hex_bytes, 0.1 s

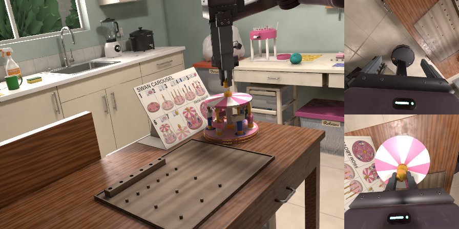R 189 352 1416, 0 100 0, 67 0 -74, 27. L 81 108 635, 0 100 0, -1 0 100, 110. Base. Camera 586, -4 31 95, 99 13 0

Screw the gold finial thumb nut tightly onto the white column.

7F780E7FE800800800D6F800800800800800800000800800800
